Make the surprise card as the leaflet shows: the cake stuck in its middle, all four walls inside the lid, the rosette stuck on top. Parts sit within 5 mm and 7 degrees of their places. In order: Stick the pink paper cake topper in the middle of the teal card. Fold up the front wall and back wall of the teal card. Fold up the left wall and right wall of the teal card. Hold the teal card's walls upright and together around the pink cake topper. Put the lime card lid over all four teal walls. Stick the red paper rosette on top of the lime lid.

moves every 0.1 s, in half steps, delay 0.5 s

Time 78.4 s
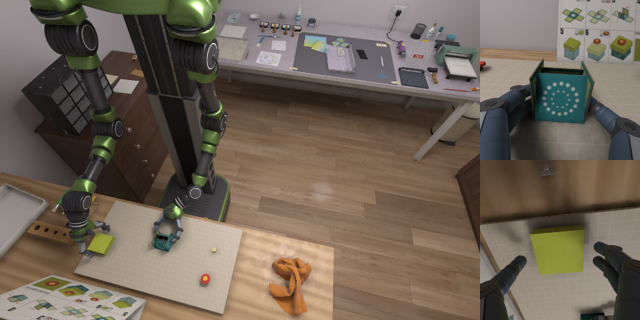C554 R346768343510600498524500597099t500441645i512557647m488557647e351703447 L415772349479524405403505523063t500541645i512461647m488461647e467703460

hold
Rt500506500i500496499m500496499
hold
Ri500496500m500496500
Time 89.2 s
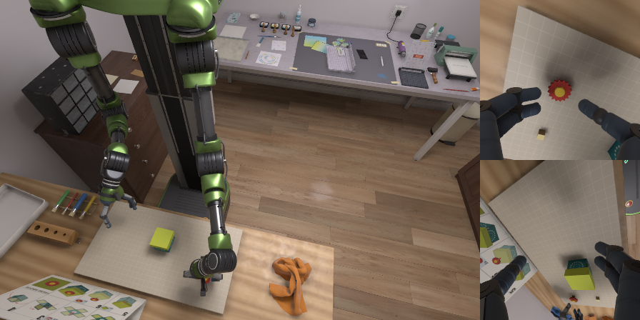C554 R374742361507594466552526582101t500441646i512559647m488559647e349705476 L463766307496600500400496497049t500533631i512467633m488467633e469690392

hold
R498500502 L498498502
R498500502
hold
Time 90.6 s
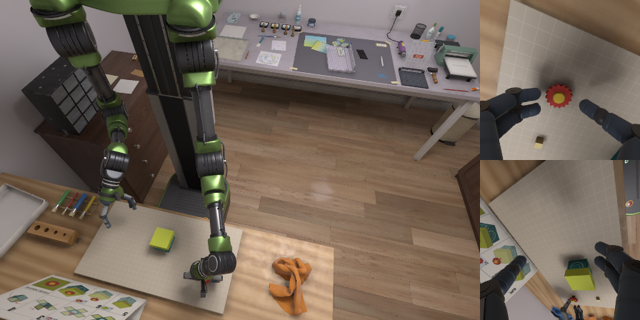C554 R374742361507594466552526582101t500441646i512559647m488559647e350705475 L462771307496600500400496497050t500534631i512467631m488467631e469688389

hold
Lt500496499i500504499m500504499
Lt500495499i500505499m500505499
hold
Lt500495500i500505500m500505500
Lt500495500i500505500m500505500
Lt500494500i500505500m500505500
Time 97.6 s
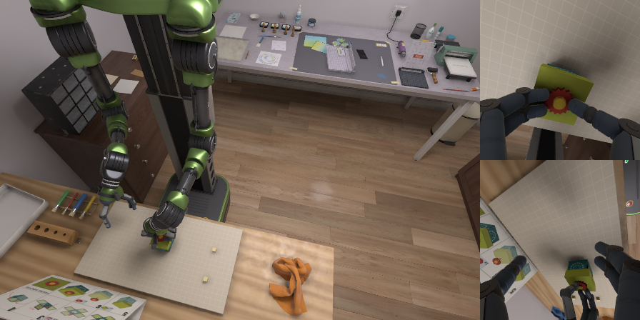C554 R374742361507594466552526582101t500441646i512559647m488559647e350705475 L415759344493600500400493497025t500520630i512478631m488477630e457704429

L500506502
L500510502
L500510502
L500508502
hold
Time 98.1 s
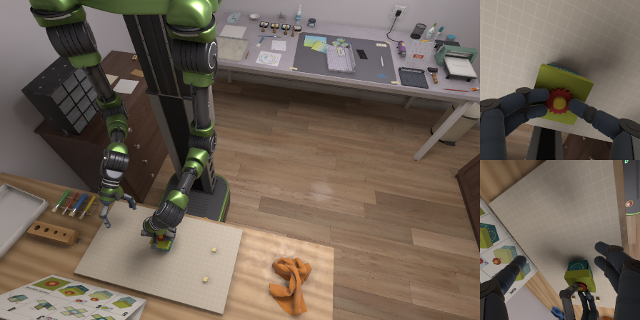C554 R374742361507594466552526582101t500441646i512559647m488559647e350705475 L415759344493600500400493497025t500520630i512478631m488477631e457704429

hold
Li500504499m500504499
Lt500495498
hold
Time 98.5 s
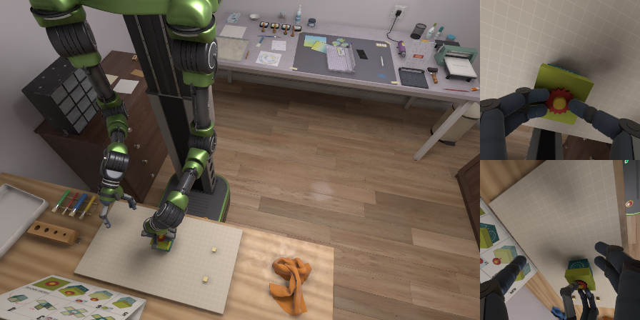C554 R374742361507594466552526582101t500441646i512559647m488559647e350705475 L414760344493600500400493497025t500520630i512478631m488477631e457704429

Lt500496498i500503499m500503499
L502500502t500499500i500501500m500501500
Lt500501500i500499500m500499500
L502498502t500502500i500498500m500498500
L500496502t500504500i500496500m500496500
L500492500t500505500i500495500m500495500
L500484502t500511500i500492500m500492502
L502464502m500496500
L506446503498502500500i500496499
L522438504492504499500
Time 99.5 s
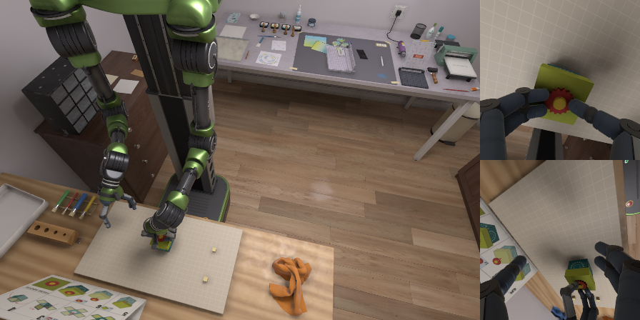C554 R374742361507594466552526582101t500441646i512559647m488559647e350705475 L415760344493600500400493497026t500520629i512477631m488476631e457704429

L543440509482508498500
L569452516472510499500
L588464520464514498500
L600472522460516495500
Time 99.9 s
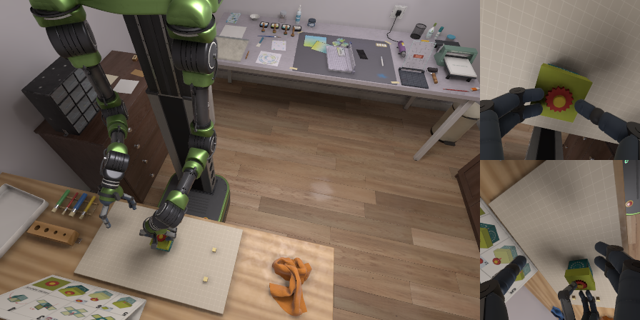C554 R374742361507594466552526582101t500441646i512559647m488559647e350705475 L415758344493600500400493497043t500530629i512470631m488469632e457704429

L604474522458518495500
L606476522456516495500
L600476520458516495500
L573482516470512495500
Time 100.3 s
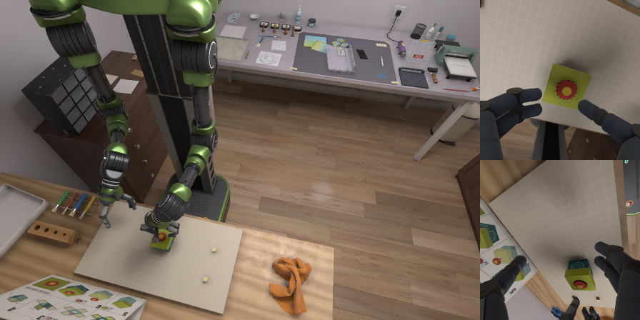C554 R374742361507594466552526582101t500441646i512559647m488559647e350705475 L420749345494599492400494501046t500532629i512469630m488470631e459705433

L539490509482506496500
hold
hold
hold
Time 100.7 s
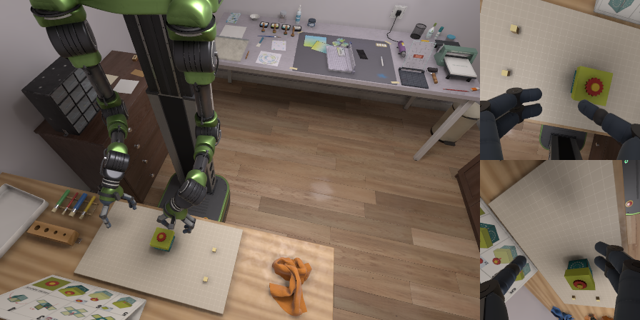C554 R374742361507594466552526582101t500441646i512559647m488559647e350705475 L437744347493595471401496511046t500532629i512469630m488469631e461705447

hold
hold
hold
hold
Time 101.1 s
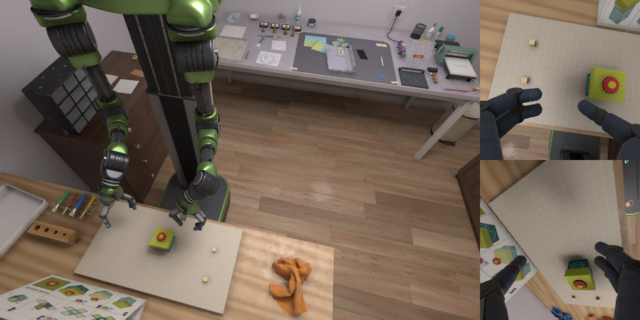C554 R374742361507594466552526582101t500441646i512559647m488559647e350705475 L446742349493591458401500516046t500532629i512469630m488469631e460705454

L500498502
hold
hold
hold
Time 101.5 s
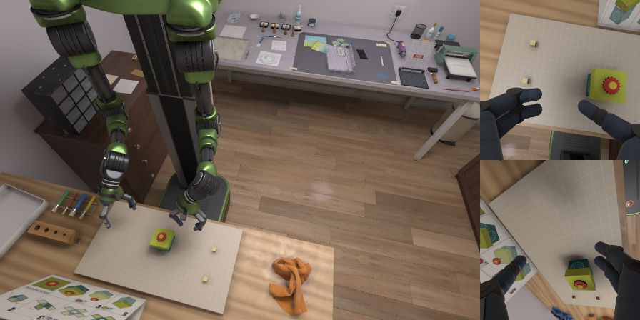C554 R374742361507594466552526582101t500441646i512559647m488559647e350705475 L446742349493591458401500516046t500532629i512469630m488469631e460704454

hold
hold
hold
hold
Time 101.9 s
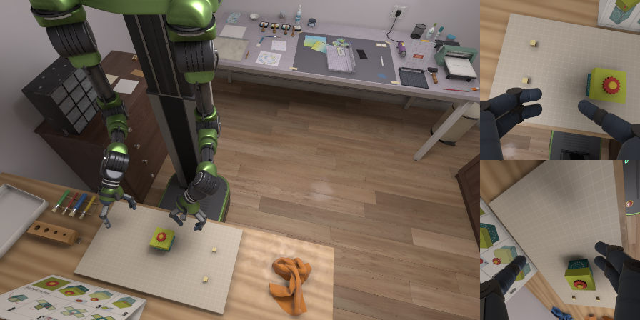C554 R374742361507594466552526582101t500441646i512559647m488559647e350705475 L446742349493591458401500516046t500532629i512469630m488469631e460704454

done
